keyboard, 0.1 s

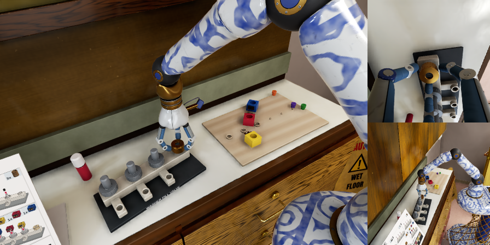R -66 493 522, 0 100 0, -2 0 -100, 48, tips 0 -32 147, 28 16 147, -27 16 147. Base. Camera 562, -6 62 78, 100 9 0

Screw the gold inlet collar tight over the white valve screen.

> q9
